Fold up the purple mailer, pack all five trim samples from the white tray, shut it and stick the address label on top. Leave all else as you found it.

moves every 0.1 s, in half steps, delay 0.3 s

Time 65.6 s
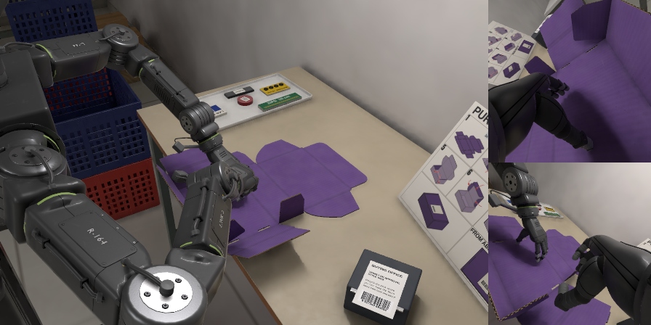C537 R492656431494594532557476579029t513511591i513568591m505537563r492533556l482533550e475609324 L484690475502600499426502568080t513511603i518411604m503411605r489410602l476412586e414614533

R514542495503544506500
R513550496503540506500
R510562496503534503500e511534523
R507586499
R501600499500510500500
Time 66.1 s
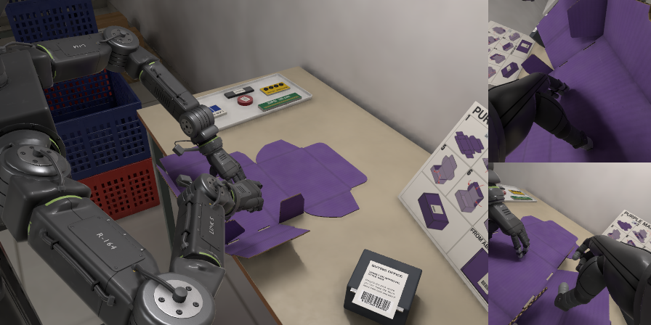C537 R497665430501594535581479555029t513511591i513568591m505537563r492533556l482533550e476616327 L483691475502600499427502568080t513511603i518411604m503411605r489410602l476412586e414614533

R497578500
R496540499
R497510500
hold
hold
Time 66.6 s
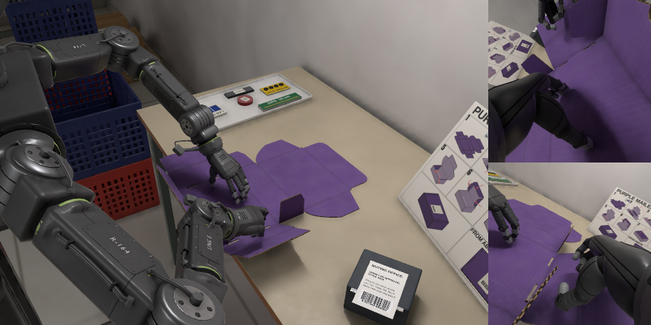C537 R498682430504593536587479545029t513511591i513568591m505537563r492533556l482533550e477624331 L484691475502600499427502568080t513511603i518411604m503411605r489410602l476412586e414614533

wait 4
R499498499
hold
hold
hold
L499500499
L499514499
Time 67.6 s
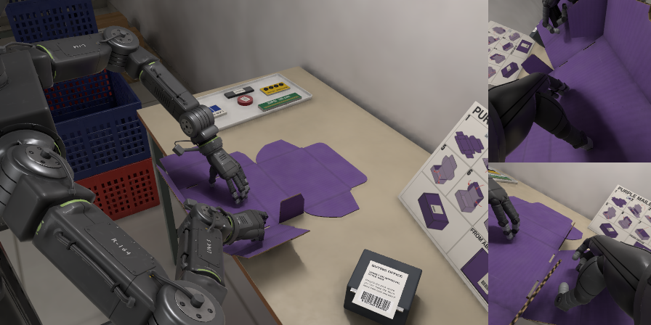C537 R498683430504593536587479545029t513511591i513568591m505537563r492533556l482533550e477624331 L483691475502600499427502568080t513511603i518411604m503411605r489410602l476412586e414614533

L497526500
L497524500
R499498501
hold
hold
Lm500499501
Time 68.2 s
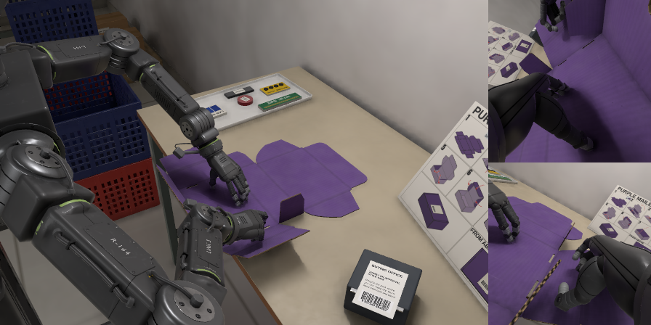C537 R498683429504593536587479545029t513511591i513568591m505537563r492533556l482533550e477624331 L484693475503600498427503568080t513511603i518411604m503411605r489410602l476412586e414616532

L496514501t500499501
L496518501
L496522501501500504500t500498500
R497504508497498500500 Lt500498500m500498501
R491518534487492504500 L496524501
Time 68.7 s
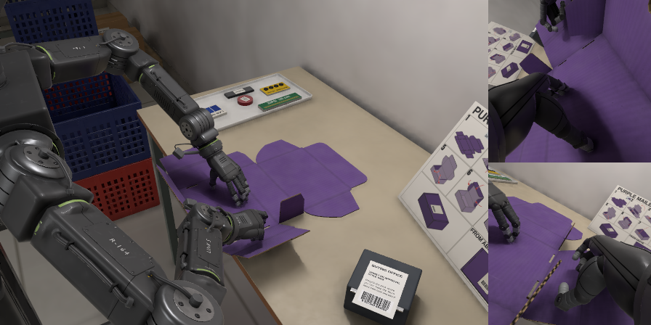C537 R498683430504593536587479545029t513511591i513568591m505537563r492533556l482533550e477624331 L484693475503600498427504568080t513511603i518411604m504411605r489410602l476412586e414616532

R482532559477488508500 Lt500498501
R472540572472484511500 Lm500498502
R462544570472486511500e541526594 L496526501
R447538560477490514500 Lm499497502
R441532546484494512500
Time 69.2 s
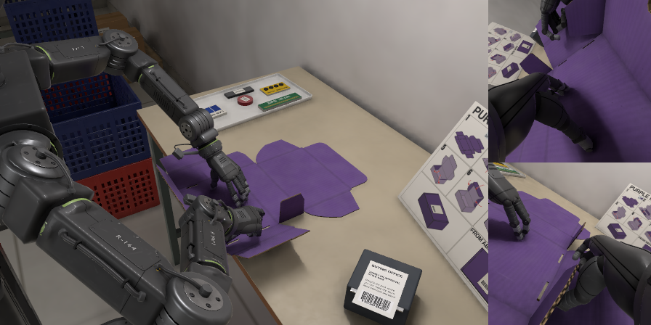C537 R495687437498597526585487552029t513511591i513568591m505537563r492533556l482533550e482628341 L484693475504600498427504568080t513511603i518411604m504411604r489410602l476412586e414616532

R457518528491498508500 L496526501
Rt501499500
R497502503499500501500 Lt500497501
Rt502499500
Lm499496502
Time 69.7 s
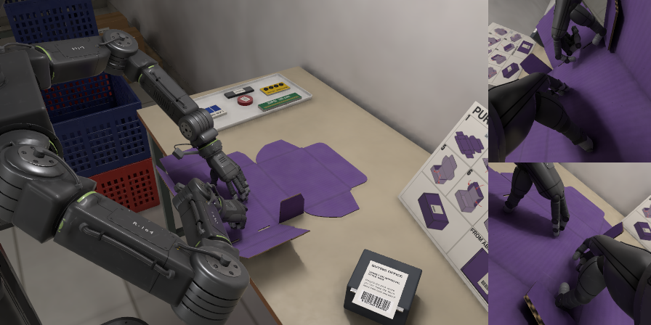C537 R485693446491598515582500557028t512512591i513568591m505537563r492533556l482533550e486632354 L484693475504600498427504568080t513511603i518411604m504411605r489410602l476412586e414616532

hold
R506492500 Lt500498500
R520470503 Lt500499500m499496501
R535446505 L497516500t500501500
R545430504 L497482500t500503499
R548422498 L497454500t500504498e501464507
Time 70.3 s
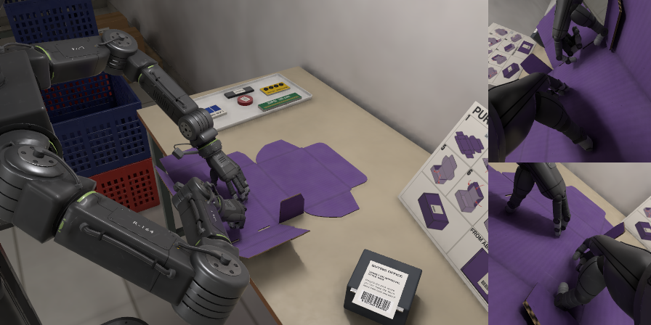C537 R486692446490599514582500557029t514511591i513568591m505537563r492533556l482533550e486631354 L484693475504600497427505568080t513510603i518411604m504411606r489410602l476412586e414617532

R545418495t499500500 L499452499t500506497
R537424492e510452487 L494466497t500500501m500502499
R520450495e507466493 Lt500497502m501503499
R510476499
Lt500498501
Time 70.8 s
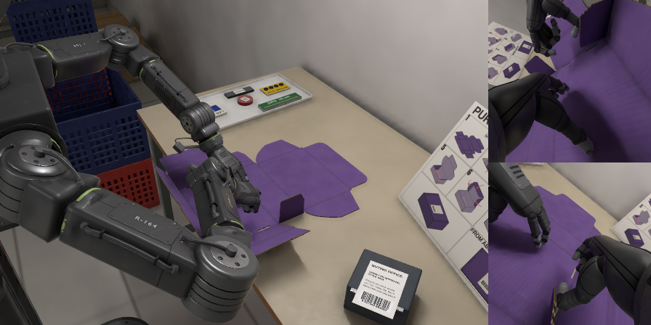C537 R496677446490598514582500557029t513511591i513568591m505537563r492533556l482533550e489622351 L484688475502600499427502568080t513515601i518411604m503407607r489410602l476412586e413612533

hold
hold
hold
hold
R496502499 L499498499
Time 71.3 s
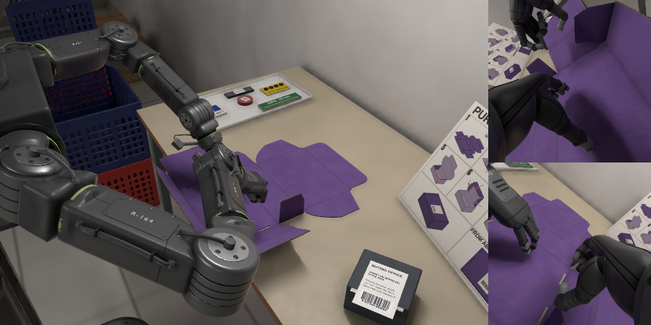C537 R498673446490598514582500557029t513511591i513568591m505537563r492533556l482533550e489620351 L483687475501600499427502568080t513511603i518411604m504410606r489410602l476412586e413611533

hold
hold
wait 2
Rt500499502i500503502m500500501
Rt501490508i500514505m499505514r500501505l501499503
Rt501477510i502526504m498529532r498513530l500500516
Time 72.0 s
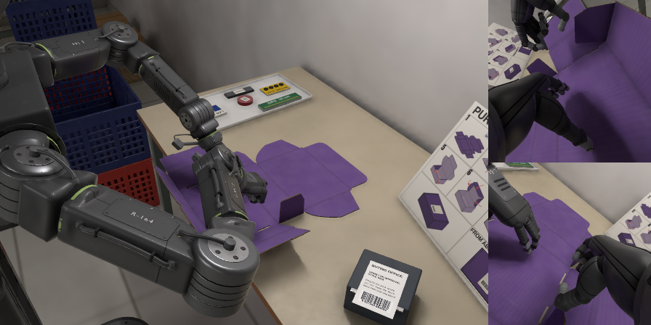C537 R498673445490598514582500557029t513511591i513568591m505537563r492533556l482533550e489620350 L483687475501600499427502568080t513511603i518411604m504410606r489410602l476412586e414611533

Rt500467502i504533498m498555531r496545541l497523536
Rt499467491i505528494m499566515r497570528l492558529
Rt499478488m500546499r498567504l490569506
Rm500522494r502540490l494552485
Ri500502499m500510495l499523483
Rr501504497l501508491
